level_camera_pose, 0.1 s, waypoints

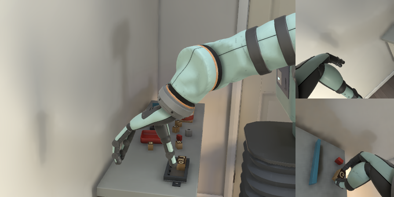R 124 484 1637, 0 100 0, -74 0 67, 12, tips 13 21 104, 13 55 105, 6 37 55. L -2 280 551, 0 100 0, 98 0 -20, 81, tips 13 10 103, 18 -89 104, 3 -90 105. Base. Camera 513, 0 28 96, 100 0 0
R531621659500600500426500567012t500500500i500500500m500500500 L500570388500600500598500480081t500500500i500500500m500500500 B500500500

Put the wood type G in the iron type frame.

R531615657500600500425500566000t501514496i502487496m500500499
